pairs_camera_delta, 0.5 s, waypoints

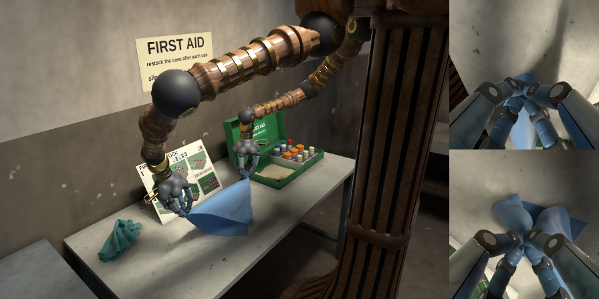R 102 120 1476, 0 97 25, -44 23 -87, 5, tips 0 -12 180, 9 -2 181, 0 13 179, -14 1 178. L -162 240 1191, 30 81 51, -95 29 9, 0, tips 0 9 180, 11 1 181, 0 -10 179, -10 -1 178. Base. Camera 1678, -5 -92 -40

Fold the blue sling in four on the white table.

R: position x=-28 y=+26 z=+44 rotation rx=+0.2 ry=-0.2 rz=+0.2 grip=-5 thumb thumb_x=+0 thumb_y=+27 thumb_z=-18 index index_x=-36 index_y=+1 index_z=-28 middle middle_x=-1 middle_y=-35 middle_z=-24 ring ring_x=+32 ring_y=+0 ring_z=-23 | L: position x=-28 y=+17 z=+40 rotation rx=+0.7 ry=-0.4 rz=-0.3 thumb thumb_x=+0 thumb_y=-25 thumb_z=-17 index index_x=-38 index_y=-2 index_z=-27 middle middle_x=-1 middle_y=+33 middle_z=-25 ring ring_x=+32 ring_y=+1 ring_z=-23 | base forward=+0 left=+0 turn_left=+0.0
